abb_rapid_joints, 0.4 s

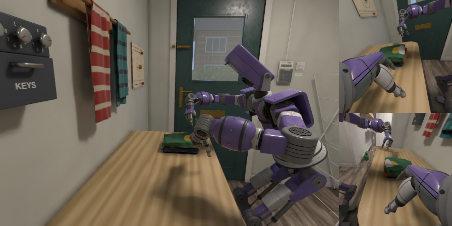R joints 105 73 -72 97 -50 73 139, 448 -248 98, -30 27 -92, 44 89 12, 59, tips 15 -4 125, 16 97 126, 6 43 74, -10 40 66. L joints 98 72 -65 105 126 -67 -32, 437 207 98, -29 -28 -92, -47 88 -12, 49, tips 15 -3 126, 15 -90 128, 6 -44 73, -10 -40 65. Torso joints 338. Base. Camera 555 1020 449, 6 -98 -21, -100 -6 2
T_ROB_R: MoveAbsJ [104.5,73.0,-71.9,96.6,-49.7,72.7,138.8], vmax, fine, tool0;
T_ROB_R: g_MoveTo 59.0;
T_ROB_R: Set_thumb [15.4,-3.8,125.1];
T_ROB_R: Set_index [15.5,96.8,126.0];
T_ROB_R: Set_middle [6.4,43.5,74.0];
T_ROB_R: Set_ring [-9.8,40.2,65.9];
T_ROB_L: MoveAbsJ [98.5,72.4,-65.2,105.1,125.7,-67.2,-32.1], vmax, fine, tool0;
T_ROB_L: g_MoveTo 49.0;
T_ROB_L: Set_thumb [15.4,-3.0,126.2];
T_ROB_L: Set_index [15.4,-90.3,127.7];
T_ROB_L: Set_middle [6.3,-43.7,72.9];
T_ROB_L: Set_ring [-9.7,-40.4,64.7];
Set_torso [338.0];
Set_base [0.0,0.0,0.0];

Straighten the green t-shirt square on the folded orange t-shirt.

T_ROB_R: MoveAbsJ [102.7,73.1,-72.5,100.1,-47.2,65.8,149.1], vmax, fine, tool0;
T_ROB_R: g_MoveTo 52.7;
T_ROB_R: Set_thumb [15.3,1.1,124.7];
T_ROB_R: Set_index [15.6,91.4,125.6];
T_ROB_R: Set_middle [6.5,43.5,75.0];
T_ROB_R: Set_ring [-9.9,40.2,66.8];
T_ROB_L: MoveAbsJ [96.5,72.0,-65.7,108.6,126.6,-60.0,-21.2], vmax, fine, tool0;
T_ROB_L: g_MoveTo 49.1;
T_ROB_L: Set_thumb [15.4,-3.8,124.0];
T_ROB_L: Set_index [15.4,-90.9,125.1];
T_ROB_L: Set_middle [6.3,-43.9,74.7];
T_ROB_L: Set_ring [-9.7,-40.1,66.0];
